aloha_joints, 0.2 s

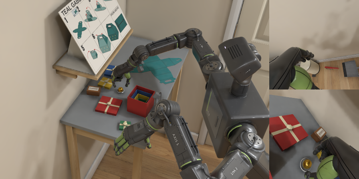R joints 64 89 -71 108 73 -48 23, 452 -443 899, 0 -1 -100, 100 3 0, 31, tips 15 15 124, 15 79 125, 6 44 74, -10 40 66, -22 39 60. L joints 106 48 -73 117 78 -97 66, 453 168 1115, 0 0 -100, -100 0 0, 96, tips 15 12 123, 21 -106 124, 4 -106 125, -13 -107 122, -28 -104 102. Torso joints 379. Base. Camera 573 978 2086, -11 -75 -65, -99 10 5
[1.843, 0.837, -1.275, 2.038, 1.356, -1.692, 1.151, 1.00, 0.015, 0.012, 0.123, 0.021, -0.106, 0.124, 0.004, -0.106, 0.125, -0.013, -0.107, 0.122, -0.028, -0.104, 0.102, 1.117, 1.549, -1.246, 1.883, 1.274, -0.842, 0.406, 0.32, 0.015, 0.015, 0.124, 0.015, 0.079, 0.125, 0.006, 0.044, 0.074, -0.010, 0.040, 0.066, -0.022, 0.039, 0.060, 0.379, 0.000, 0.000, 0.000]

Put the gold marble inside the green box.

[1.843, 0.837, -1.275, 2.037, 1.356, -1.691, 1.151, 1.00, 0.015, 0.012, 0.123, 0.021, -0.106, 0.124, 0.004, -0.106, 0.125, -0.013, -0.107, 0.122, -0.028, -0.104, 0.102, 1.088, 1.541, -1.264, 1.875, 1.245, -0.800, 0.423, 0.25, 0.015, 0.021, 0.124, 0.015, 0.074, 0.125, 0.006, 0.044, 0.075, -0.010, 0.040, 0.067, -0.021, 0.039, 0.060, 0.379, 0.000, 0.000, 0.000]
